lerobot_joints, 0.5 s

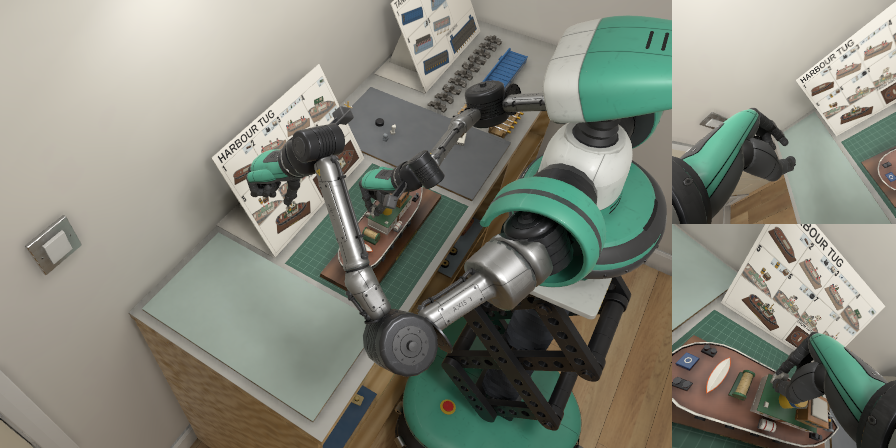R joints 67 9 -82 107 23 -103 89, 413 97 119, 6 0 -100, 100 -7 6, 0, tips 15 32 124, 17 50 125, 6 45 63, -10 43 56, -22 41 51. L joints 62 69 -22 110 72 -97 27, 473 354 365, -1 -1 -100, -100 0 1, 9, tips 15 -30 124, 15 -64 125, 6 -43 74, -10 -40 66, -22 -39 59. Torso joints 292. Base. Camera -7 900 1155, 35 -53 -77, -84 -55 0
{"right_j1.pos": 66.5, "right_j2.pos": 8.6, "right_j3.pos": -82.1, "right_j4.pos": 107.1, "right_j5.pos": 23.0, "right_j6.pos": -103.4, "right_j7.pos": 89.2, "right_grip.pos": 0, "right_thumb_x.pos": 15.0, "right_thumb_y.pos": 32.3, "right_thumb_z.pos": 124.4, "right_index_x.pos": 16.8, "right_index_y.pos": 50.2, "right_index_z.pos": 125.3, "right_middle_x.pos": 6.1, "right_middle_y.pos": 44.6, "right_middle_z.pos": 62.9, "right_ring_x.pos": -9.9, "right_ring_y.pos": 43.4, "right_ring_z.pos": 55.7, "right_little_x.pos": -21.8, "right_little_y.pos": 41.5, "right_little_z.pos": 51.1, "left_j1.pos": 61.6, "left_j2.pos": 69.4, "left_j3.pos": -21.6, "left_j4.pos": 110.1, "left_j5.pos": 72.1, "left_j6.pos": -96.7, "left_j7.pos": 27.0, "left_grip.pos": 9, "left_thumb_x.pos": 14.7, "left_thumb_y.pos": -29.7, "left_thumb_z.pos": 124.4, "left_index_x.pos": 15.1, "left_index_y.pos": -64.3, "left_index_z.pos": 125.4, "left_middle_x.pos": 6.4, "left_middle_y.pos": -43.2, "left_middle_z.pos": 74.2, "left_ring_x.pos": -9.6, "left_ring_y.pos": -40.3, "left_ring_z.pos": 65.6, "left_little_x.pos": -21.5, "left_little_y.pos": -39.1, "left_little_z.pos": 59.5, "t1.pos": 291.9, "forward.pos": 0.0, "left.pos": 0.0, "turn_left.pos": 0.0}

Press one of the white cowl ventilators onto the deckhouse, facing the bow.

{"right_j1.pos": 65.6, "right_j2.pos": 8.9, "right_j3.pos": -82.6, "right_j4.pos": 106.6, "right_j5.pos": 22.7, "right_j6.pos": -102.1, "right_j7.pos": 89.0, "right_grip.pos": 0, "right_thumb_x.pos": 17.5, "right_thumb_y.pos": 39.5, "right_thumb_z.pos": 122.8, "right_index_x.pos": 18.0, "right_index_y.pos": 46.4, "right_index_z.pos": 124.0, "right_middle_x.pos": 6.1, "right_middle_y.pos": 44.6, "right_middle_z.pos": 63.9, "right_ring_x.pos": -9.9, "right_ring_y.pos": 42.4, "right_ring_z.pos": 56.7, "right_little_x.pos": -21.7, "right_little_y.pos": 41.5, "right_little_z.pos": 52.1, "left_j1.pos": 61.6, "left_j2.pos": 69.3, "left_j3.pos": -21.6, "left_j4.pos": 110.0, "left_j5.pos": 72.1, "left_j6.pos": -96.7, "left_j7.pos": 27.0, "left_grip.pos": 10, "left_thumb_x.pos": 14.7, "left_thumb_y.pos": -29.2, "left_thumb_z.pos": 124.6, "left_index_x.pos": 15.1, "left_index_y.pos": -64.7, "left_index_z.pos": 125.4, "left_middle_x.pos": 6.3, "left_middle_y.pos": -43.3, "left_middle_z.pos": 74.4, "left_ring_x.pos": -9.7, "left_ring_y.pos": -40.5, "left_ring_z.pos": 64.9, "left_little_x.pos": -21.3, "left_little_y.pos": -39.1, "left_little_z.pos": 59.3, "t1.pos": 291.9, "forward.pos": 0.0, "left.pos": 0.0, "turn_left.pos": 0.0}
